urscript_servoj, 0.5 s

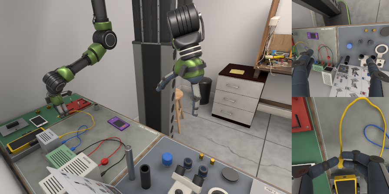R joints 13 -8 81 -41 -77 -79, 356 -355 70, -1 0 -100, 22 98 0, 6, tips 0 -12 128, 12 11 130, -12 12 130. L joints 15 -19 131 -18 -97 -127, 330 280 299, -5 -30 -95, 31 90 -30, 126, tips 0 75 145, 12 -74 147, -12 -74 147. Torso joints 824. Base. Camera 797 415 569, -77 -42 -48, -45 89 -5
servoj([0.2213, -0.1449, 1.4196, -0.7185, -1.3517, -1.3798]) # right
rq_move(243) # right
set_thumb([0.000, -0.012, 0.128]) # right
set_index([0.012, 0.011, 0.130]) # right
set_middle([-0.012, 0.012, 0.130]) # right
servoj([0.2561, -0.3304, 2.2895, -0.3071, -1.6915, -2.2083]) # left
rq_move(0) # left
set_thumb([0.000, 0.075, 0.145]) # left
set_index([0.012, -0.074, 0.147]) # left
set_middle([-0.012, -0.074, 0.147]) # left
set_torso([0.824])
set_base([0.000, 0.000, 0.0000])

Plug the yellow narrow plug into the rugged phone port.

servoj([0.2142, 0.0263, 1.1312, -0.7659, -1.1462, -1.4382]) # right
rq_move(255) # right
set_thumb([0.000, -0.008, 0.126]) # right
set_index([0.012, 0.007, 0.128]) # right
set_middle([-0.012, 0.008, 0.128]) # right
set_base([0.000, 0.000, 0.0001])
